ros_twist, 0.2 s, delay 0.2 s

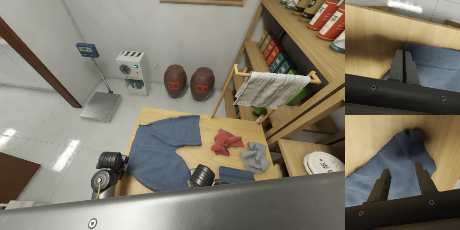R 193 -122 883, 0 1 -100, -100 -7 0, 44. L 308 243 832, 0 -1 -100, 96 -28 0, 3. Base. Head -6 54. Camera 122 -7 1601, 58 -6 -81, -10 -100 0

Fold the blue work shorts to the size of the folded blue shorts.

right_twist: {linear: {x: 0.067, y: 0.023, z: 0.000}, angular: {x: 0.00, y: -0.04, z: -0.09}}
right_gripper: {position: 0.047}
left_twist: {linear: {x: 0.000, y: 0.000, z: 0.000}, angular: {x: 0.00, y: 0.00, z: 0.00}}
left_gripper: {position: 0.000}
cmd_vel: {linear: {x: 0.000, y: 0.000}, angular: {z: 0.00}}
head: {pan: 0.00, tilt: 0.00}
